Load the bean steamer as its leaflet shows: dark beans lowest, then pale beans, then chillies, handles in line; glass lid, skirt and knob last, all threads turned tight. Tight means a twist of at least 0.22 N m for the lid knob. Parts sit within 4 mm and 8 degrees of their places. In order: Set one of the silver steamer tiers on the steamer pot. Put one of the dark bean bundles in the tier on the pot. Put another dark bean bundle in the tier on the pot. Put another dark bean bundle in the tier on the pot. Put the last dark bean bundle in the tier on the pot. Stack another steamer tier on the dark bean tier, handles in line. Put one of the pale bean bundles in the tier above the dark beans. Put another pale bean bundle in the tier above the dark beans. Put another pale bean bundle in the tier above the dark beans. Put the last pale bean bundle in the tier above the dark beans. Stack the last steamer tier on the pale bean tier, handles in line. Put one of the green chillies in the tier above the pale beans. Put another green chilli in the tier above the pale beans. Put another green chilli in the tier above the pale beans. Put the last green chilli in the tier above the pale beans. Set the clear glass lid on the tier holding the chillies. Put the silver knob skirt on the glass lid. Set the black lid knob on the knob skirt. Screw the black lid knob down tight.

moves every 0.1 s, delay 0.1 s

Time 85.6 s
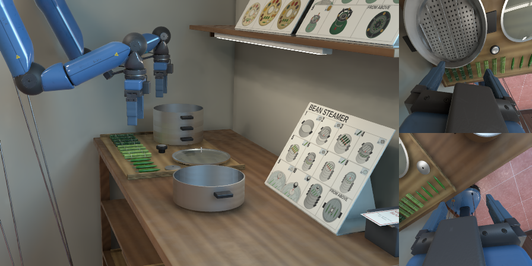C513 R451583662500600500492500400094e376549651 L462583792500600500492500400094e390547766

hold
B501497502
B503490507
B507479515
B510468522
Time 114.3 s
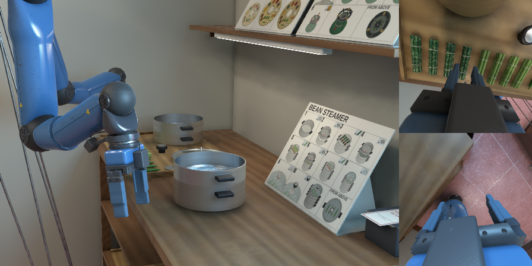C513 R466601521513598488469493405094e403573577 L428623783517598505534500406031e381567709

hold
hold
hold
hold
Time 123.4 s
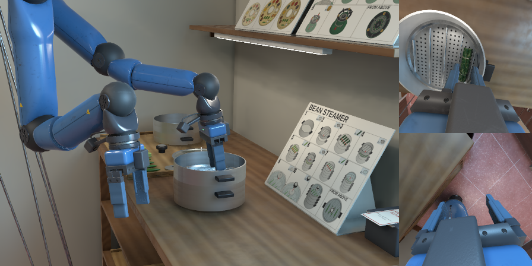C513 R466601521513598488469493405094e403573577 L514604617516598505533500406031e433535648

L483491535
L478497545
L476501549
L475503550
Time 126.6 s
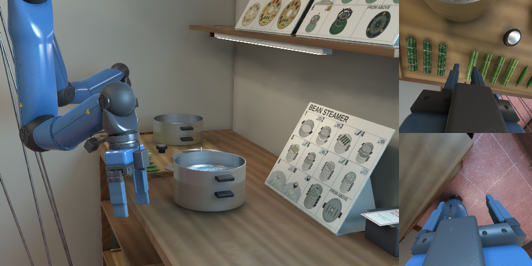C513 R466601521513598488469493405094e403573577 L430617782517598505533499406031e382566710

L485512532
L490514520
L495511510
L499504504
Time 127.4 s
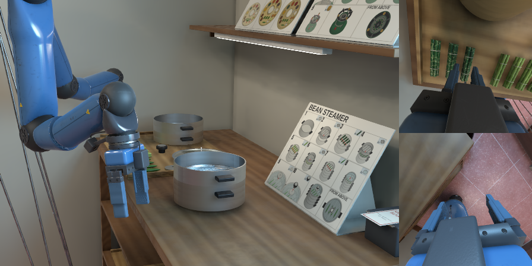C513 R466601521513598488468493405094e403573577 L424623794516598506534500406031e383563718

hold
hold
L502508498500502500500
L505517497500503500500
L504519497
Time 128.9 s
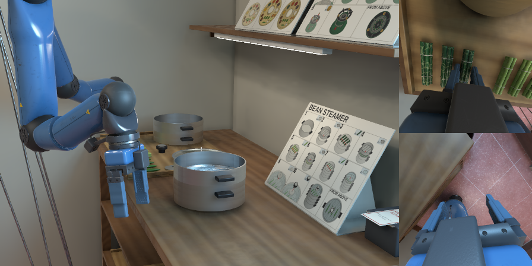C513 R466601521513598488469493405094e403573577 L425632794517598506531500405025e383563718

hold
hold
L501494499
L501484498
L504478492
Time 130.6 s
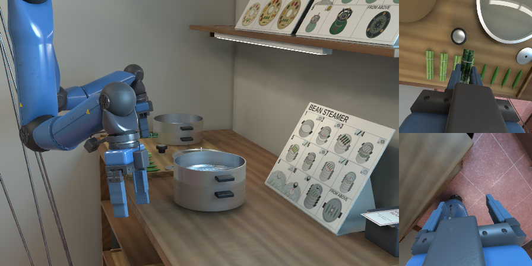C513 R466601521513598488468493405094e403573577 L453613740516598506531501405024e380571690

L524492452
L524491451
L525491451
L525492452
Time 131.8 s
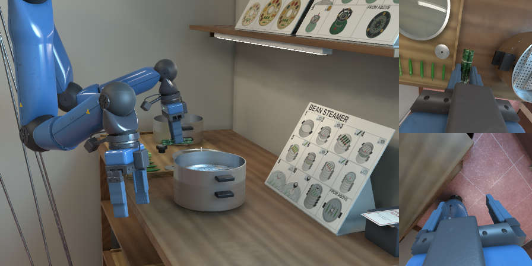C513 R466601521513598488468493405094e403573577 L486602675516598507532501405024e399566678

L524491452
L524492451
L524493451
L524493451
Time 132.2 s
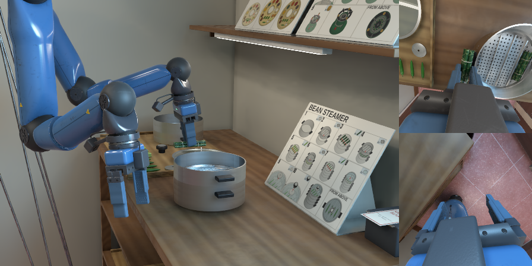C513 R466601521513598488468493405094e403573577 L496599654516598507532501405024e412560669

L525494451
L524496452
L523499454
L518504463
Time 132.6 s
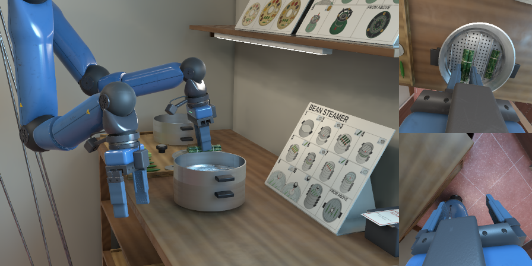C513 R466601521513598488468493405094e403573577 L506598635516598507532501405024e421552661

L512509476499500499500
L506509488
L502505497
hold
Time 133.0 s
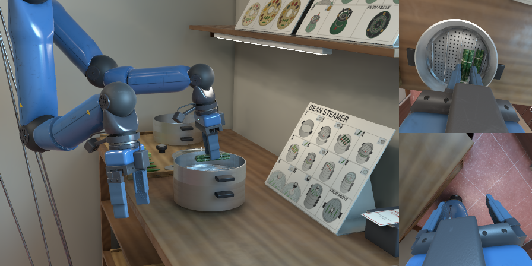C513 R466601521513598488469493405094e403573577 L511601625516598506532501405024e428544654

hold
hold
hold
hold
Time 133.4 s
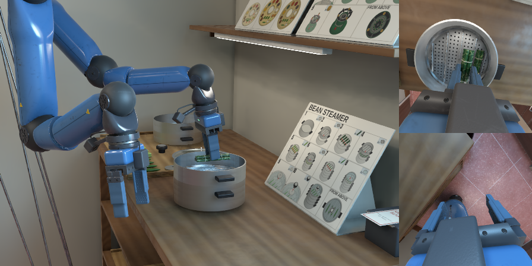C513 R466601521513598488469493405094e403573577 L511601626517598506532500405024e428544654

hold
L499508501
L499517501
L499521500
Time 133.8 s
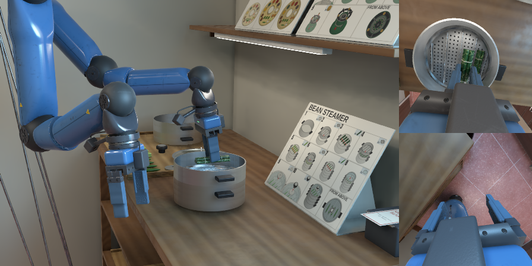C513 R466601521513598488468493405094e403573577 L511604626517598506532500405024e427544654

L500521500
L500520500
L500516500
L499509500
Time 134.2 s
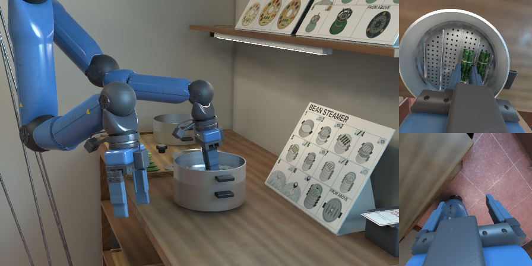C513 R466601521513598488469493405094e403573577 L511613626517598506532500405024e428543654

hold
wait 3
L500500500500500500507
hold
hold
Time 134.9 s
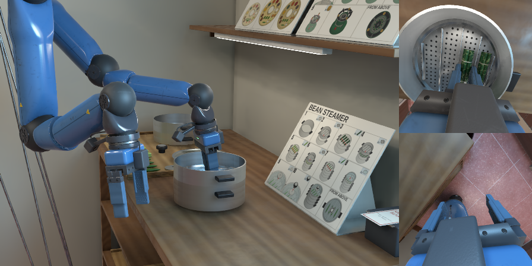C513 R466601521513598488469493405094e403573577 L510614626517598506532500405024e428543654

hold
hold
hold
L500494500
L500484500
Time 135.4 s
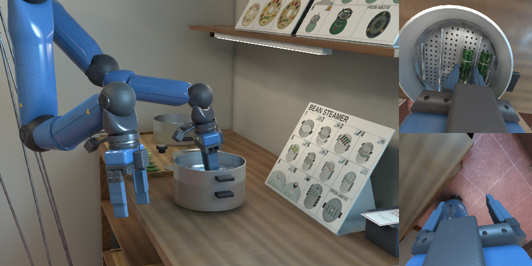C513 R466601521513598488469493405094e403573577 L510614626517598506532500405031e428543654

L499475501
L498469503
L495472511
L488482524
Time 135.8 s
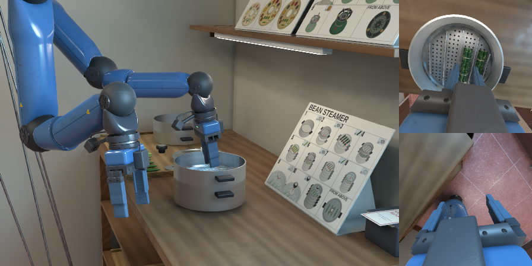C513 R466601521513598488469493405094e403573577 L510604626517598506532500405031e427545655

L482492537
L479498545
L477501549
L476503549
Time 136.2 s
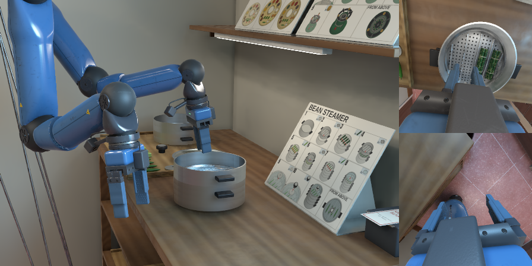C513 R466601521513598488469493405094e403573577 L503599640517598506532500405031e418554663

L476505549
L476506549
L476505548
L476505548
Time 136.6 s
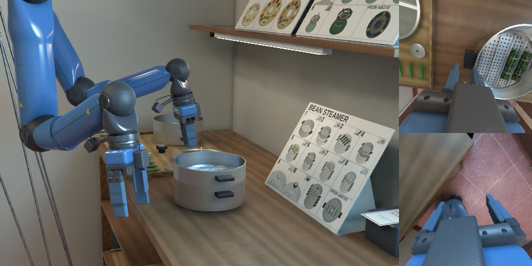C513 R466601521513598488469493405094e403573577 L491601665517598505532500405031e403565675

L477506548
L477506548
L477506548
L476506548
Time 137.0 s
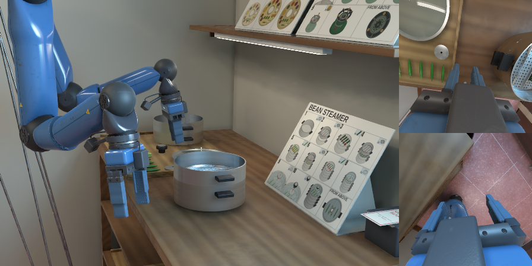C513 R466601521513598488469493405094e403573577 L482603683517598505532500405031e395568681

L476506548
L477506548
L477506548
L477506548
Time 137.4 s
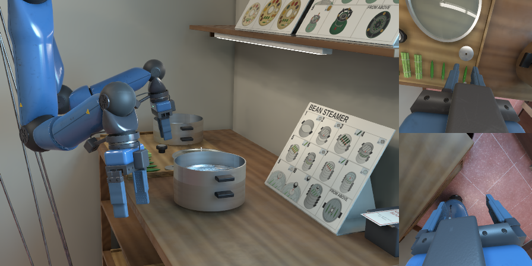C513 R466601521513598488469493405094e403573577 L470606707517598505532500405031e385571686

L477506548
L476506548
L476506548
L477506548
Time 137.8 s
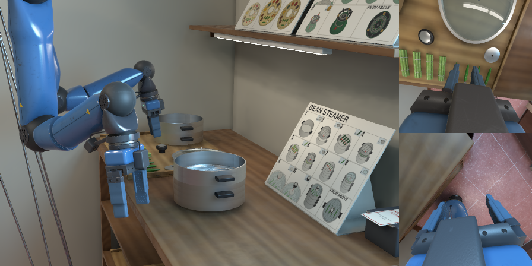C513 R466601521513598488469493405094e403573577 L461609726517598505532500405031e381571688

L478506548
L477506549
L477506548
L477506548
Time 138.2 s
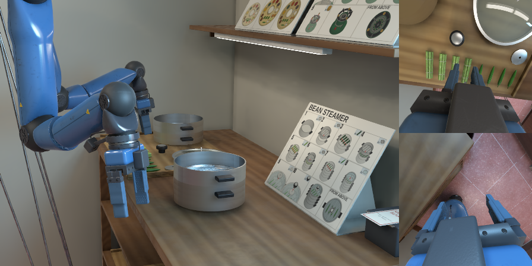C513 R466601521513598488469493405094e403573577 L450612747517598505532500405031e381571693

L477505549
L476505548
L477506548
L477506548
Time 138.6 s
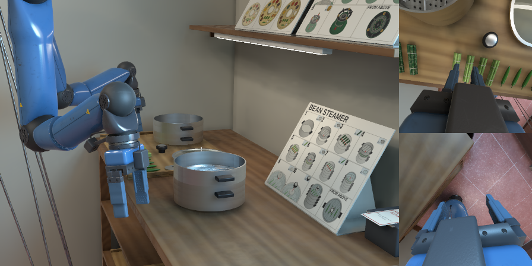C513 R466601521513598488469493405094e403573577 L439614768517598505532500405031e382569702

L477506547
L478506547
L479508545
L480510540
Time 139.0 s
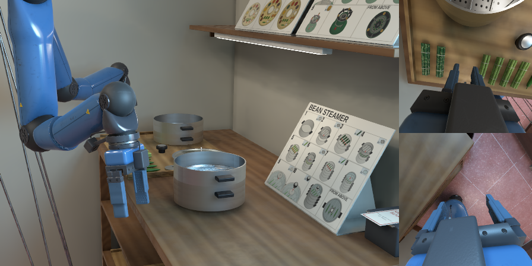C513 R466601521513598488469493405094e403573577 L429617789517598505532500405031e384564715

L484512531
L490513521
L495510511
hold
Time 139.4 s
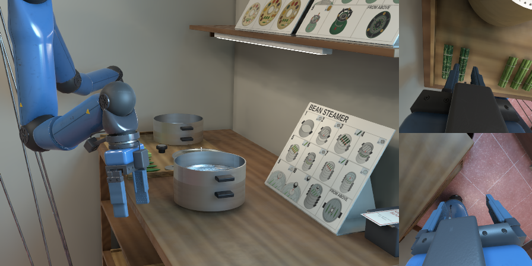C513 R466601521513598488469493405094e403573577 L422623803517598505532500405031e384559726

L500500500
hold
hold
hold
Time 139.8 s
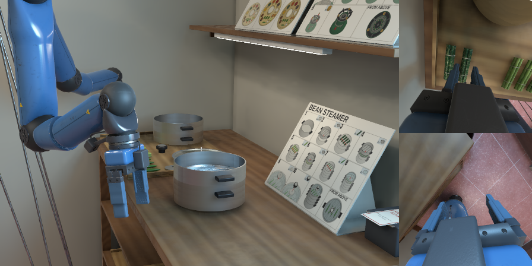C513 R466601521513598488469493405094e403573577 L422624804517598506532500405031e384559726

hold
hold
L500508500500501500500
L500516500
L500518500
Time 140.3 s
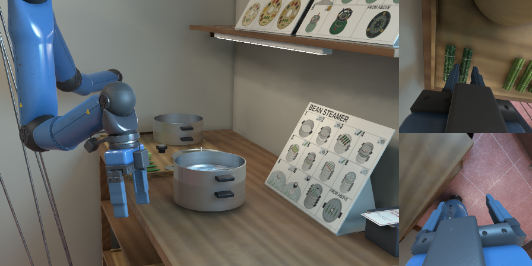C513 R466601521513598488469493405094e403573577 L422626804517598506532500405031e384558726

L500516500500501500500
L500509499
hold
L500500500
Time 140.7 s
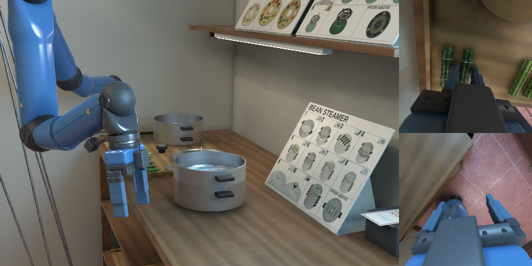C513 R466601521513598488469493405094e403573577 L422632804517598506531500405031e384558728

hold
hold
L500500500500500500491
hold
hold
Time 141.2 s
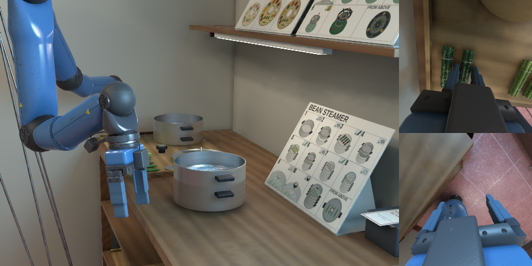C513 R466601521513598488468493405094e403573577 L422632804517598506531500405031e384558728

hold
L500498499
L500489498500500500497
L502479496
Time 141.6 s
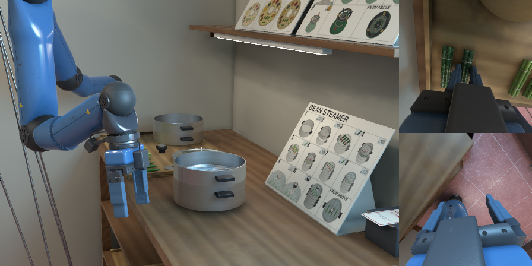C513 R466601521513598488469493405094e403573577 L422631804517598505531500405024e384558727

L507478487
L512482476
L516486467
L519489462
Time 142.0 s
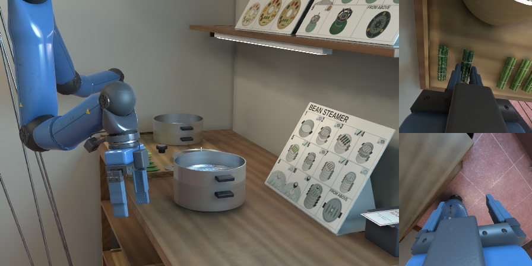C513 R466601521513598488468493405094e403573577 L426622797517598506531500405024e384563718

L521491457
L523492453
L524492451
L524492451
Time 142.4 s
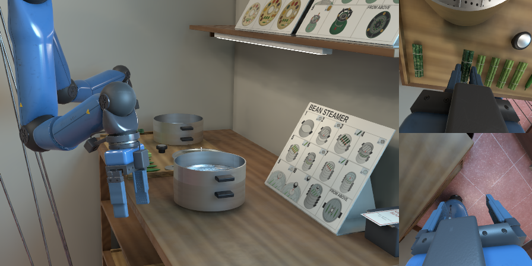C513 R466601521513598488468493405094e403573577 L436618777517598506531501405024e383568705

L525492451499499500500
L525492451
L525492451
L524493451
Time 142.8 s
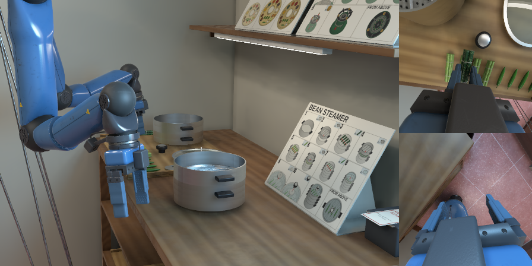C513 R466601521513598488468493405094e403573577 L445615758516598506532500405024e382570697

L524493451
L525492451
L525492451
L525492452
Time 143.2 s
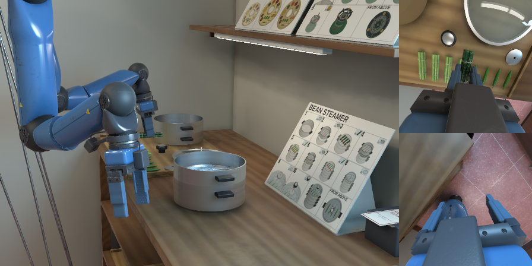C513 R466601521513598488468493405094e403573577 L456612736516598506532500405024e381571690

L525492452
L525492451
L525492451
L525492451
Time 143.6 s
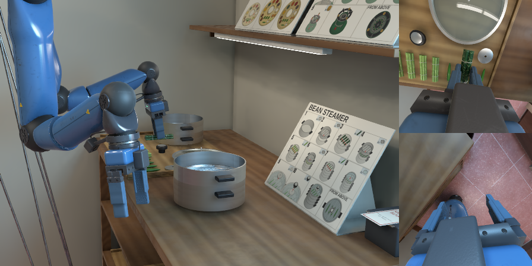C513 R466601521513598488468493405094e403573577 L468608712516598506532500405024e386570686

L525491451
L524492451500500500500
L524492451
L525492451
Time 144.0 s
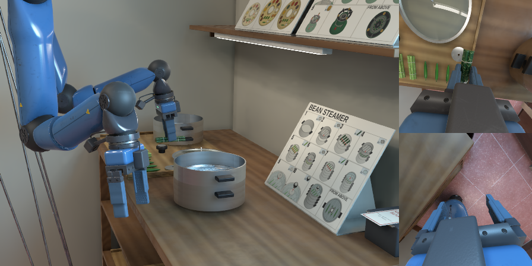C513 R466601521513598488468493405094e403573577 L479605690516598506532501405024e394568682

L525492451
L525491451
L524491452
L524492452
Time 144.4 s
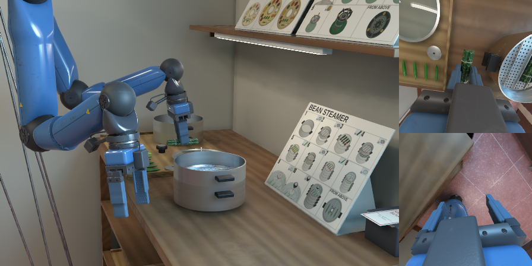C513 R466601521513598488468493405094e403573577 L489601671516598506532501405024e403565677

L524492451
L524492451
L524495453
L522499457
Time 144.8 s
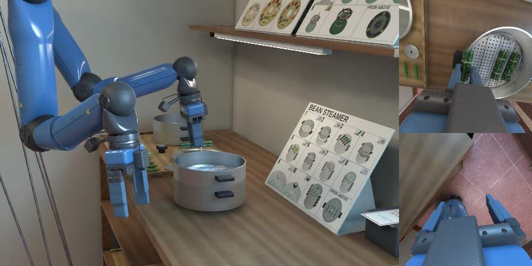C513 R466601521513598488468493405094e403573577 L500598650516598506532501405024e415557667

L515505469
L508510482
L503508493
hold
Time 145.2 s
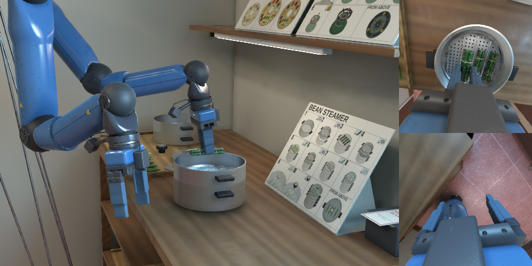C513 R466601521513598488469493405094e403573577 L507600636516599506532501405024e423550660

hold
L500500501500500499500
hold
hold
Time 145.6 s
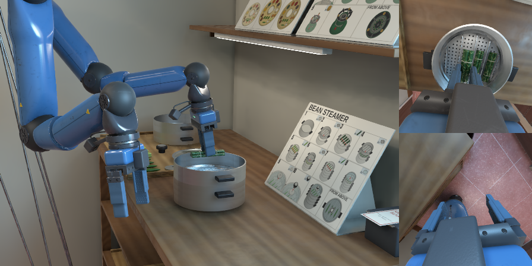C513 R466601521513598488469493405094e403573577 L508601635517598506532500405024e423550660

hold
hold
L499508500
L499517500
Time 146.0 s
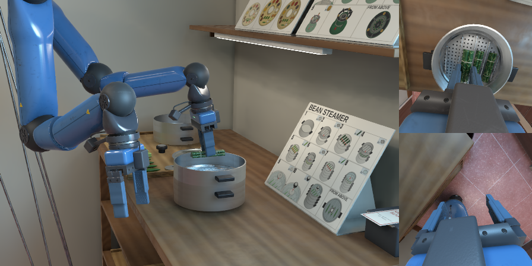C513 R466601521513598488468493405094e403573577 L508602635517598506532500405024e423550660

L499521501500499500500
L500521501
L500520500
L500516500
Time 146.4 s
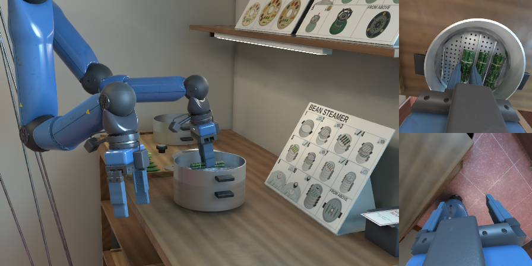C513 R466601521513598488469493405094e403573577 L508612636517598506533500406024e423550660

L500508500
L500502500
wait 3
L500500500500500500507
hold
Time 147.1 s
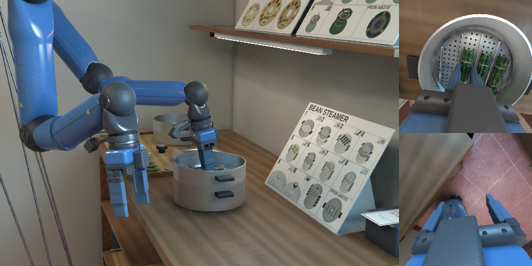C513 R466601521513598488469493405094e403573577 L508614636517598506533500406024e423550660

hold
hold
L500494500
L500483500
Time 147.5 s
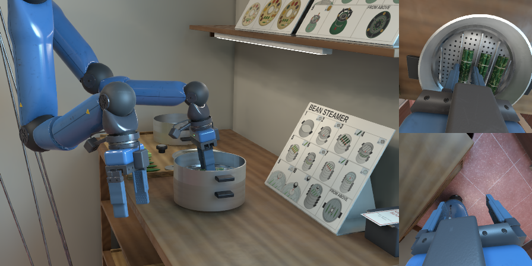C513 R466601521513598488469493405094e403573577 L508613636517598506533500406031e423550660

L499474501
L498469502
L494472511
L488482525
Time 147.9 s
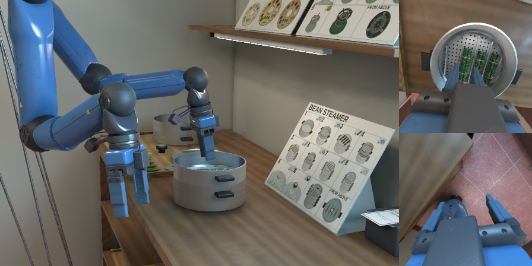C513 R466601521513598488468493405094e403573577 L507602636518598506533500405031e422551660

L482493538
L478500546
L476504549500500501500
L476505549
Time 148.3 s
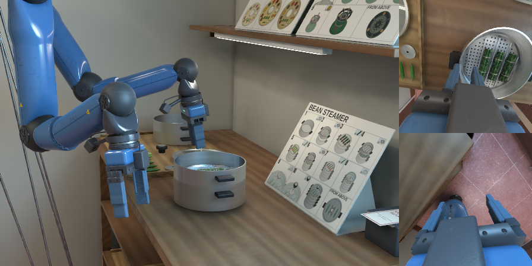C513 R466601521513598488469493405094e403573577 L499599653517598506533500405031e414558668

L476505548
L476506548
L477506548
L477506548
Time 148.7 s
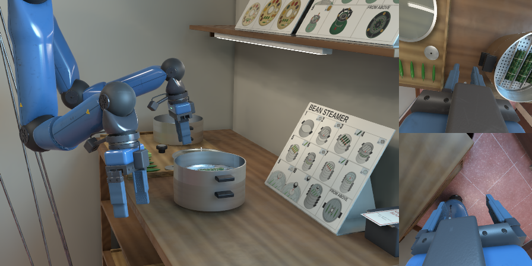C513 R466601521513598488469493405094e403573577 L488602675517598506532500405031e403565677

L476506549
L476506548
L476505548
L476505548
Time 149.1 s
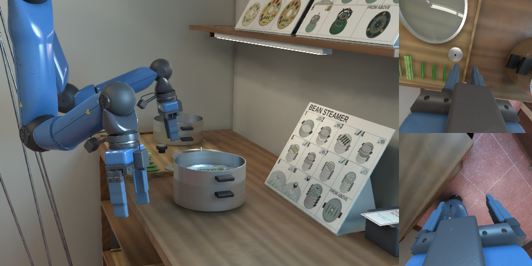C513 R466601521513598488469493405094e403573577 L477604696517598505532500405031e392569683

L477506548500501500500
L477506548
L477506549
L476506549
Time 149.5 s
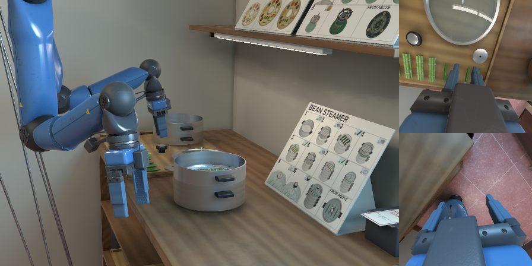C513 R466601521513598488469493405094e403573577 L467607717517598505531499405031e385570687

L476505548
L476505548
L477506548
L477506548
